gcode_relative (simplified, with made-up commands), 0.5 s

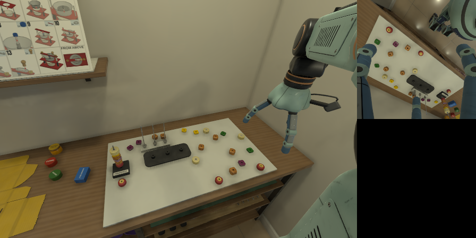R 235 -248 381, 1 0 -100, 0 100 0, 142, tips 0 -82 147, 71 41 147, -71 41 147. Base. Camera 42 173 695, 71 -35 -61, -44 -90 0

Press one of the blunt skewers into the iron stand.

M100 (base) 58.9 -7.6 -8.3
